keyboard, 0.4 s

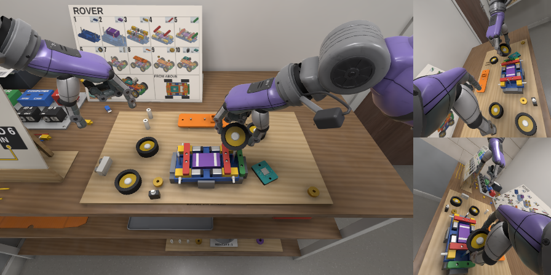R 62 303 263, -8 100 3, -91 -9 41, 35, tips 17 13 124, 17 80 125, 6 45 63, -10 43 56. L -192 251 276, 0 100 0, -82 0 -57, 56, tips 15 2 124, 15 -94 125, 6 -44 74, -10 -40 66. Base. Head 0 50. Camera 1256, 0 77 64, 100 0 0

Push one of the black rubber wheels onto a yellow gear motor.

R> a48 r22 s31 i11 q8 l8 x15 L> d38 r21 s3 e4 x20 thumb 0 -15 0 index 0 15 0
